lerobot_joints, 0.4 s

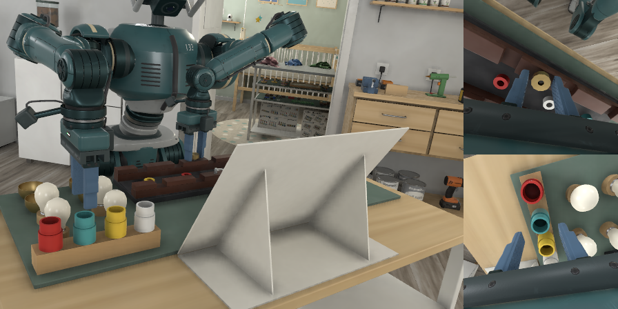R joints 107 38 -121 47 -67 85 -85, 596 -404 132, 0 0 -100, -100 2 0, 54. L joints 116 8 -115 116 -73 61 114, 312 -13 72, 0 0 -100, -28 96 0, 37. Torso joints 315. Base. Camera 1290 -630 444, -76 58 -30, 58 81 10
{"right_j1.pos": 107.4, "right_j2.pos": 38.4, "right_j3.pos": -120.7, "right_j4.pos": 47.3, "right_j5.pos": -66.6, "right_j6.pos": 85.2, "right_j7.pos": -84.8, "right_grip.pos": 49, "left_j1.pos": 115.9, "left_j2.pos": 7.9, "left_j3.pos": -114.6, "left_j4.pos": 116.0, "left_j5.pos": -73.4, "left_j6.pos": 61.5, "left_j7.pos": 114.4, "left_grip.pos": 33, "t1.pos": 315.3, "forward.pos": 0.0, "left.pos": 0.0, "turn_left.pos": 0.0}

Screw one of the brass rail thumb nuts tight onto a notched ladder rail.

{"right_j1.pos": 107.4, "right_j2.pos": 38.4, "right_j3.pos": -120.7, "right_j4.pos": 47.3, "right_j5.pos": -66.6, "right_j6.pos": 85.2, "right_j7.pos": -84.8, "right_grip.pos": 49, "left_j1.pos": 118.4, "left_j2.pos": 6.7, "left_j3.pos": -116.7, "left_j4.pos": 116.3, "left_j5.pos": -71.4, "left_j6.pos": 58.6, "left_j7.pos": 142.6, "left_grip.pos": 13, "t1.pos": 315.3, "forward.pos": -0.1, "left.pos": 0.0, "turn_left.pos": 0.0}
